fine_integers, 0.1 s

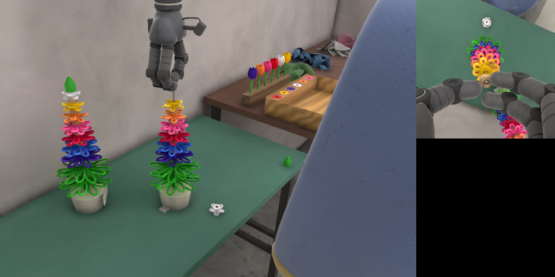R 578 93 352, -1 0 -100, -50 86 0, 5, tips 0 -17 159, 15 16 160, -15 5 159. Camera -119 553 674, 67 -56 -49, -63 -78 3
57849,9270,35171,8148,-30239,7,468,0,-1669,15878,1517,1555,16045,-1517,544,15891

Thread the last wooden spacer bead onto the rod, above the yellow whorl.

57860,9170,33770,8149,-30243,10,0,0,-1418,15677,1517,1136,15852,-1517,532,15897
